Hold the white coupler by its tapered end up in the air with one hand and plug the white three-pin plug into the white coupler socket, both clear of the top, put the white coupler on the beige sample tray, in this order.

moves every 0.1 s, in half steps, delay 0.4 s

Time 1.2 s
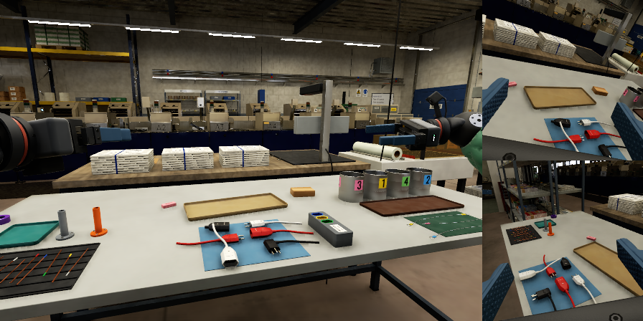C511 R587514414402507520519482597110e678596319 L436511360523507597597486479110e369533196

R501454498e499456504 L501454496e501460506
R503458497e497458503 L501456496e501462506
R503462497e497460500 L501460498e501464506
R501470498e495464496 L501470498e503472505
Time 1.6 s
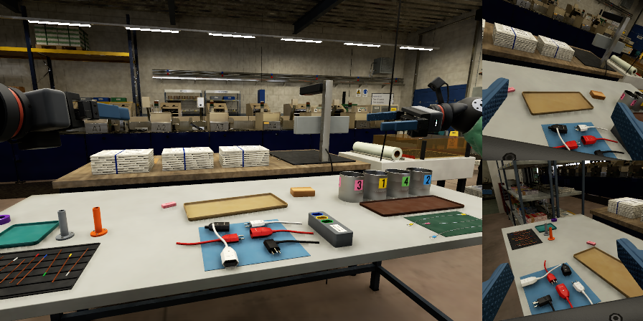C511 R587504414402507520519482597110e678587319 L436501360523507597597486479110e369524196

R501482498e496478499 L501482498e502484504
hold
hold
R503494500
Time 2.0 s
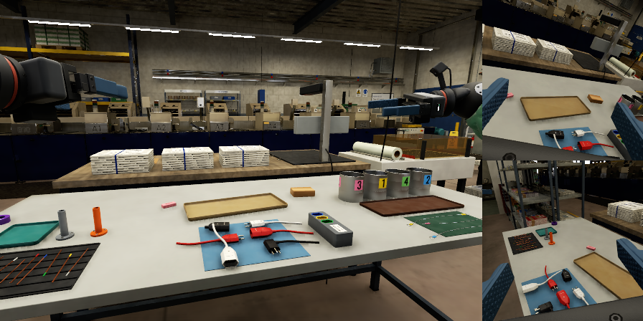C511 R587495414402507520519482597110e678578319 L436492359523507597597486479110e369515196

hold
hold
R486514504499498494490 L512514505492498501491
R468536510499496489480 L522534518483498502482
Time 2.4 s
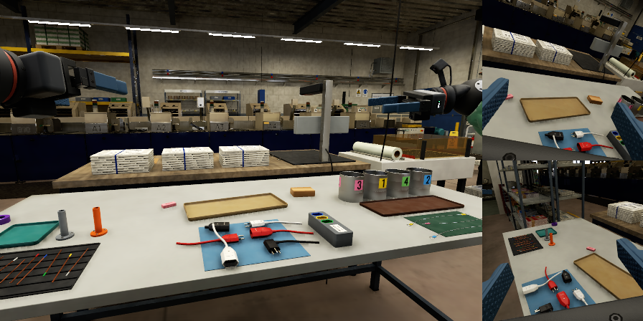C511 R587494414402507520519482597110e677576318 L436491360523507597597486479110e369513195

R452556520497494482500 L533554532475496502500
R441568524497492479490 L541566539466496503479e500548591
R438572524496490476500 L544572541463496503500
R440574523498490475490 L543572539462496505491
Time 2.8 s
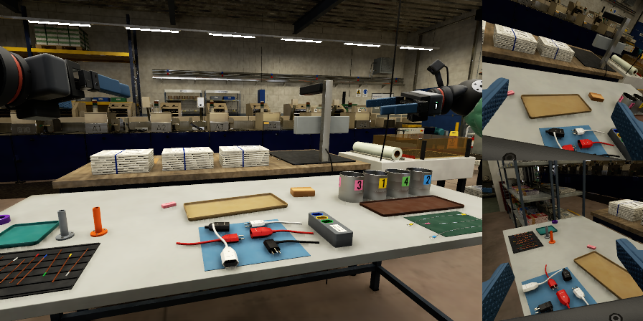C511 R585497415402510519517482597098e678575318 L438494361522511597597486480110e369513197

R438574521498492475500e486480551 L546572535461494504500
R438572521496492476490e478486552 L544568534462494502491
R438572521496492476500e474484556 L543570536463494503500
R437572523498492475490e470484558 L543570536463496503491
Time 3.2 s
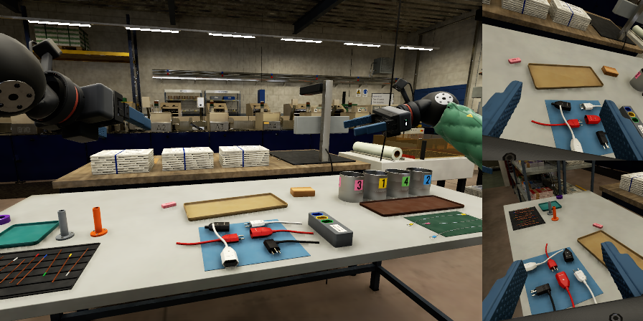C511 R572512420404526512508483598071e679571325 L446509370518535592598484487075e369521214

R437572523498492475500e462486559 L543572536463496503500
R438570524498492475490e454488558 L542570534463494503491
R440570523498492475500e447490558 L542568534463494503500
R438570521498490475490 L543568533462494505492
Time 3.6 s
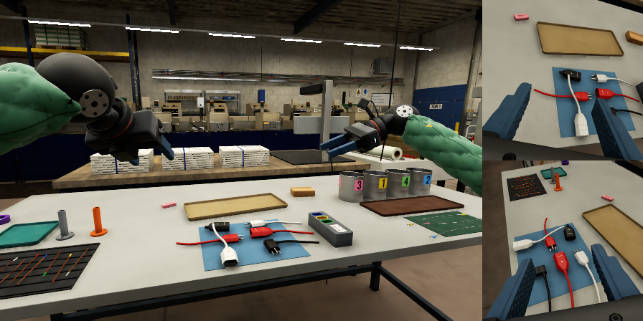C511 R558529426410543506499485599051e676568335 L455525378513559580599484495057e374531237

R438570521496492476500 L541566532463494503500
R437570523496492476500 L543566533463494503491
R438570524498492475500 L543568533463496503500
R440568523498492475500e421494551 L543566533463496503500e562520591
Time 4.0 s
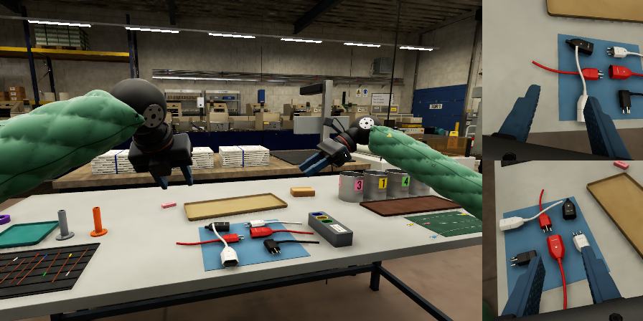C511 R545545432419559498490488599031e668565346 L464541386509579561599486503039e382538259

R444564521496492476500 L541566532463494503500e566520586
R446560518497492479500 L541564532463494503500e568516585
R459544515500494484500 L537558528466494503500
R468532510500496487500 L536554525469496503500
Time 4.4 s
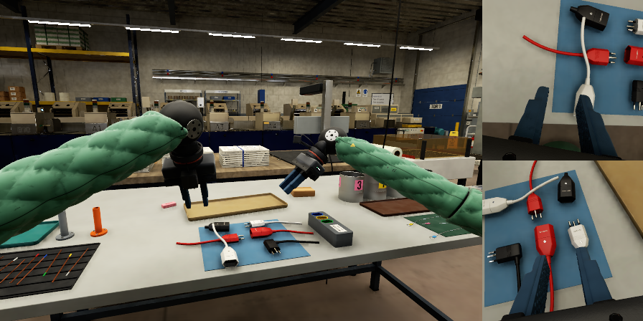C511 R531561438431572491481494598030e656563357 L473556394504593537599491510030e392542279

R483512504 L527540520477496502500
R494500498 L521528515483498502500e533490545
L511514506490498500500e514486530
hold
